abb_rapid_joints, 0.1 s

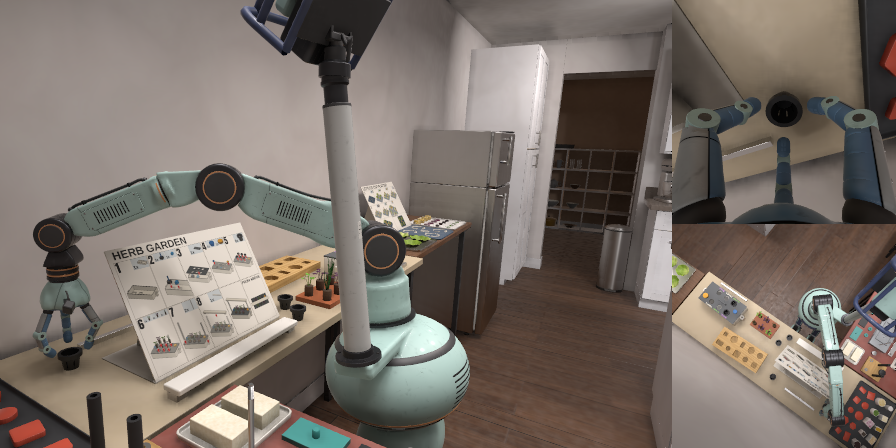R joints -40 57 50 -5 67 5, 503 435 57, 0 1 -100, 80 60 0, 60, tips 0 -38 146, 33 19 147, -33 19 146. Torso joints 275. Base. Camera -443 898 517, 50 -85 -19, -86 -51 3
MoveAbsJ [-39.8,56.7,50.1,-5.0,66.9,4.9], vmax, fine, tool0;
g_MoveTo 60.0;
Set_thumb [0.0,-37.9,146.5];
Set_index [32.9,19.3,146.9];
Set_middle [-33.2,18.5,146.1];
Set_torso [274.7];
Set_base [0.0,0.0,0.0];

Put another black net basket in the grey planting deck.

MoveAbsJ [-39.7,57.5,50.7,-5.1,65.5,4.9], vmax, fine, tool0;
g_MoveTo 60.6;
Set_thumb [0.0,-37.2,146.5];
Set_index [32.8,19.3,147.0];
Set_middle [-33.4,18.6,146.1];
Set_base [-0.1,-0.1,0.0];
